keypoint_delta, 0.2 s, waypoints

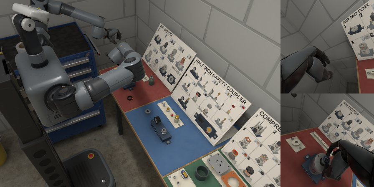R -86 938 1111, -6 100 0, 73 4 68, 11, tips 17 27 108, 26 64 109, 6 45 64, -14 43 57. L -165 848 1362, 19 93 32, -47 37 -80, 26, tips 17 -26 123, 25 -68 124, 6 -68 124, -13 -41 67. Base. Camera 1861, 0 71 70, 100 0 0

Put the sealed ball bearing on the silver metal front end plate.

R500514500508500507492499492t501504498i500493497m500500500r500500500 L500500500498501496502497504t500500500i500500500m500500500r500500499 B500500500
